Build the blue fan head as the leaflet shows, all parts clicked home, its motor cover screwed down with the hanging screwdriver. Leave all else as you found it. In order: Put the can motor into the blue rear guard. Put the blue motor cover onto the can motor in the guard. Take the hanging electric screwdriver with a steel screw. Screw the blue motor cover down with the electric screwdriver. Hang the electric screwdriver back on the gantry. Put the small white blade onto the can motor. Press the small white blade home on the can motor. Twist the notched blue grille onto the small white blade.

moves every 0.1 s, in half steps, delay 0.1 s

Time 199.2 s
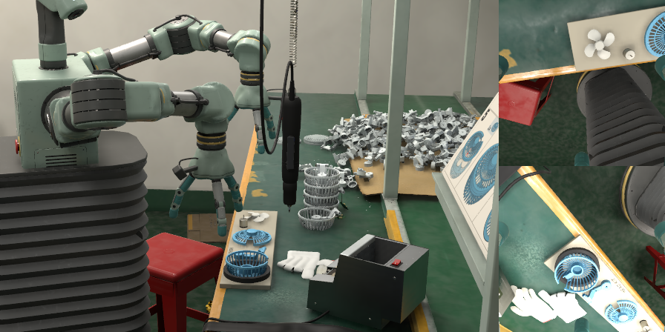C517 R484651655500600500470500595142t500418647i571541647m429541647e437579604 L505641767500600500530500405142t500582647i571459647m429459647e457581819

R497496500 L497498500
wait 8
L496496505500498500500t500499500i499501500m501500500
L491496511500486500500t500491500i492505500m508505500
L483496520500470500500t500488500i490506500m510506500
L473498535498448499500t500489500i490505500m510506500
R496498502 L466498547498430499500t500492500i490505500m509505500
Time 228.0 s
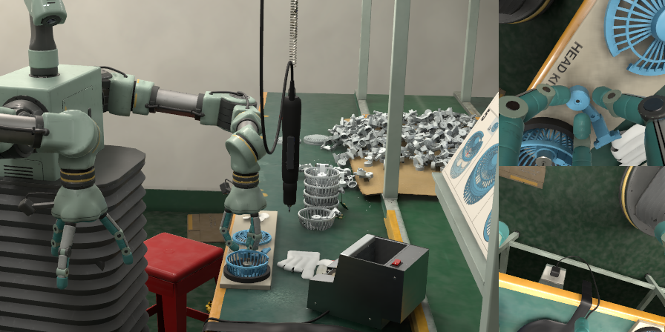C517 R429651594500600500523500597142t500418647i571541647m429541647e363579575 L502684696500600500545500589029t500523647i521489647m481489646e495622766

L499424502500510500500i498500500
L499448502500514500500i496501499
L497478503500514500500
hold
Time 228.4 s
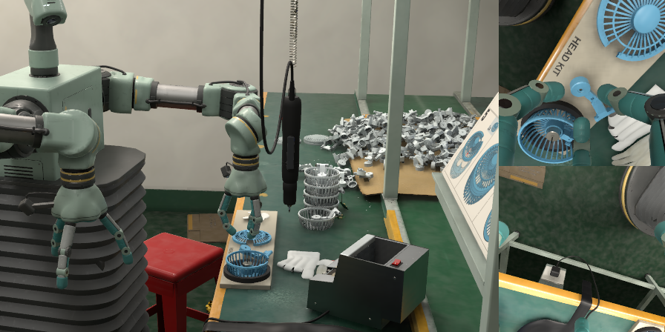C517 R429651594500600500523500597142t500418647i571541647m429541647e363579575 L502674696500600500549500587036t500526646i524487647m478487647e496615766

Li499500500
L499498502
hold
hold
L494518501500504500500t500498499i497502499m504502498
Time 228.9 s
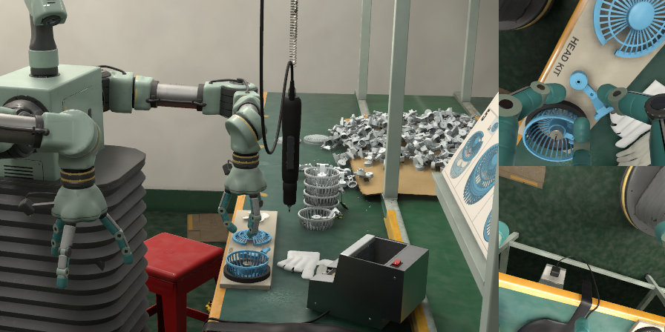C517 R429651594500600500523500597142t500418647i571541647m429541647e363579575 L502673696500600500553500585036t500526646i523487647m478487647e496614766

L492540501500508500500t500492497i489506496m512507495
L490562502500510500500t500497499i496502498m505503498
L493568502t500492497i489506495m511506495
L496562502t500503503i505497503m494497503
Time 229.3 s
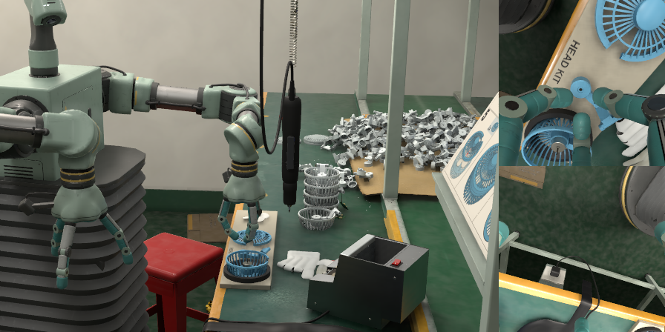C517 R429651594500600500523500597142t500418647i571541647m429541647e363579575 L501680696500600500556500583021t500521644i516491644m486491644e495617766

L496546502t500504502i506497503m493496503
L497528500
Lm495497502
L499504502
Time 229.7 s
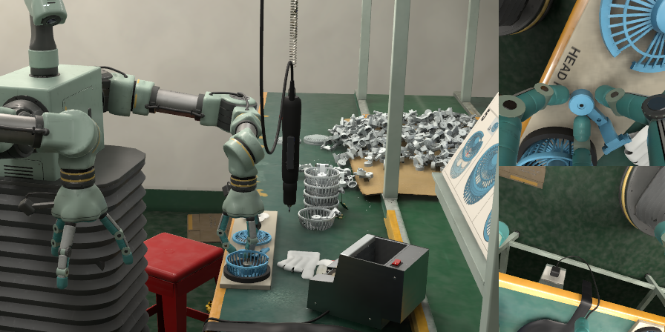C517 R429651594500600500523500597142t500418647i571541647m429541647e363579575 L500688696500600500557500582030t500524646i520489646m480489646e495623765

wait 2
Lt500496500i496502500m503502500
hold
Lt500496500m504502500
Lt500501500i499500500m501500500
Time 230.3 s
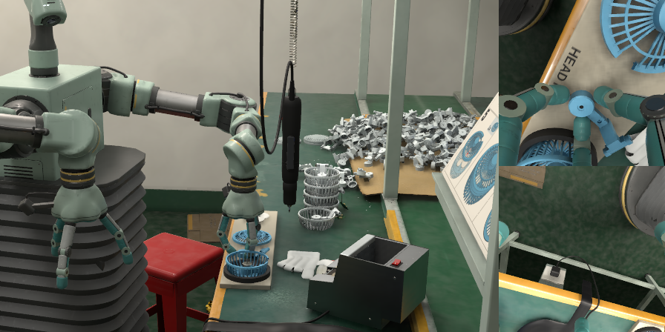C517 R429651594500600500523500597142t500418647i571541647m429541647e363579575 L500687696500600500557500582026t500521646i519490646m481489646e495623765

Lt500492497i489506495m511506495
Lt500484492i480511488m520512488
Lt500479489i474515483m526515483
Li475514483m525514483
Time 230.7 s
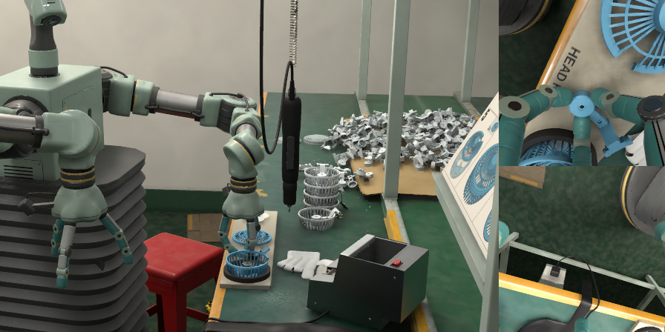C517 R429651594500600500523500597142t500418647i571541647m429541647e363579575 L500688696500600500557500582020t500518645i516491645m484491645e495623766

L499488502
L499474502
L500450497
L499428489500496500500
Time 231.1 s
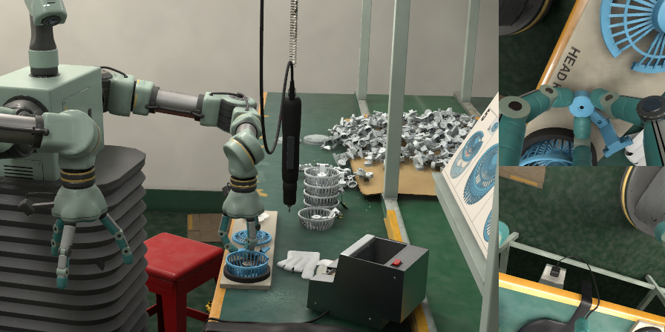C517 R429651594500600500523500597142t500418647i571541647m429541647e363579575 L501686696500600500557500582019t500518645i516492645m484491645e495621765

L502424466500488500500
L505442434499476502500
L507466410500468500500
L509484396500462500500
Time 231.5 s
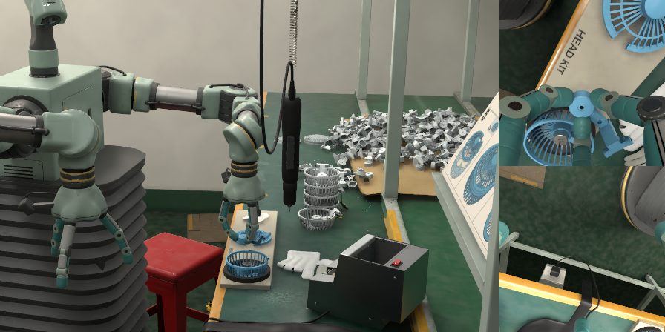C517 R429651594500600500523500597142t500418647i571541647m429541647e362579575 L501676689500600500550500586019t500518645i516492645m484491645e495616757

L508492403500464500500
L507496420498470499500
L505498447498480499500
L502498473
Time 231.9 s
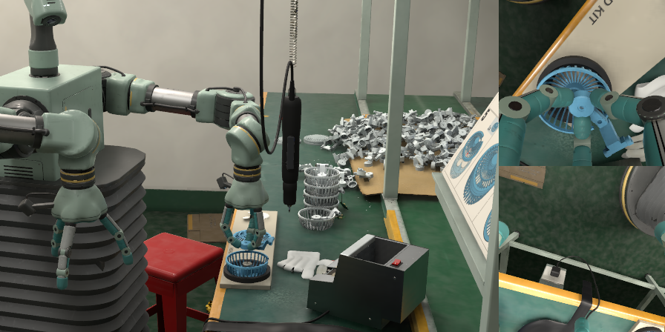C517 R429651594500600500523500597142t500418647i571541647m429541647e363579575 L503675675499600501535500594019t500517645i516492645m484491645e493616745

hold
hold
hold
L499516502498496499500
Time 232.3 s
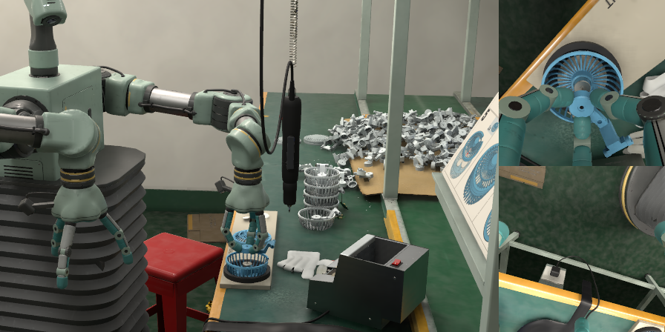C517 R429651594500600500523500597142t500418647i571541647m429541647e363579575 L503675671500600500531500595019t500517645i516492645m484491645e492616741

L499532502500494500500
L500548503500494500500
L500548503
L500540503i475512484m525513483
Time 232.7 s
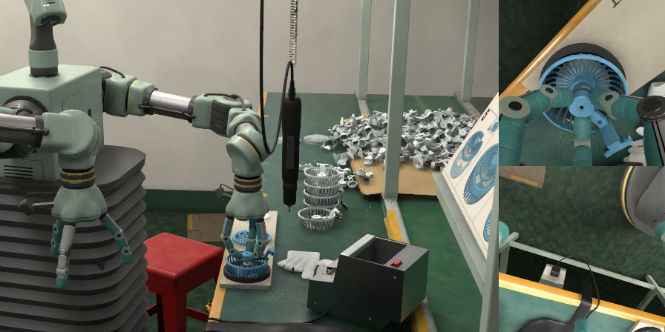C517 R429651594500600500523500597142t500418647i571541647m429541647e363579575 L503680671500600500528500596019t500517645i516492645m484491645e492619741

L499532502
L499524502
L497522503
hold
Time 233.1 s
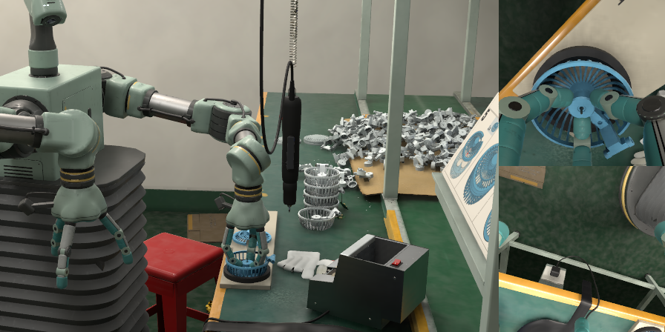C517 R429651594500600500523500597142t500418647i571541647m429541647e363579575 L503684671500600500528500596019t500517645i516491645m485492645e491622741

L497518503
L499508502i476514484m524514484
L499498502
L499496502
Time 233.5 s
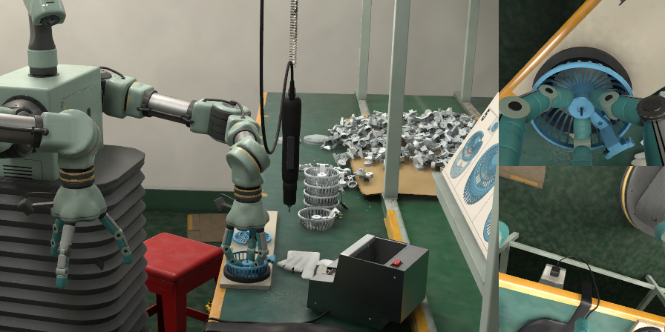C517 R429651594500600500523500597142t500418647i571541647m429541647e363579575 L503685671500600500528500596019t500517645i516492645m485492645e491623741

L497496503
hold
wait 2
Lt500490495i487507493m513507493
L499498502t500501500i500501500m501500500
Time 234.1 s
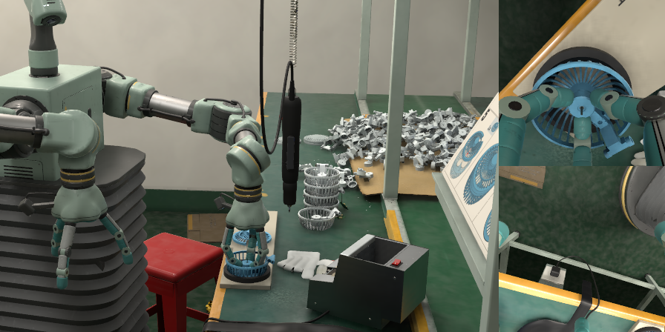C517 R429651594500600500523500597142t500418647i571541647m429541647e363579575 L503684671500600500528500596021t500518645i516491645m484491645e491622741

Lt500501500i501500500m499500500
L499494502t500502500i502499500m498499500
L499478502t500503500i503498500m497498500
L499454502t500509500i508495500m492495500
L500418503499504494500t500517501i518490501m482490501e505454497
L503392503499512489500t500517501i516490501m484490501
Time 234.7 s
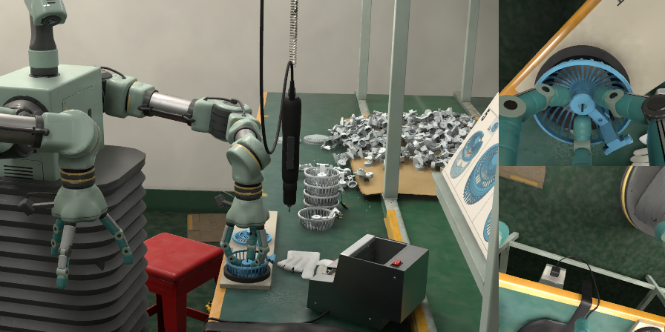C517 R429651594500600500523500597142t500418647i571541647m429541647e363579575 L503682671500600500528500596030t500523645i520489645m480489645e492621741

L507382504498522477500i511494501m489494501
L510386503497530472500i504497500
L512394502497534466500t500502500
L512400502498536465500
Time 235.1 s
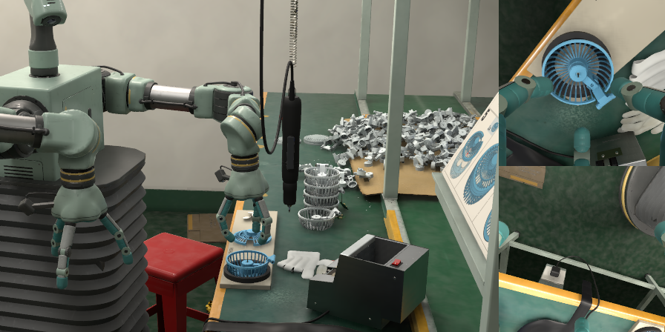C517 R429651594500600500523500597142t500418647i571541647m429541647e363579575 L505663671511599498539497592064t500540646i535480647m465480647e493606743

L514400502498536465500
L513400503498538465500
L513400503498538465500
L513400503497538463500
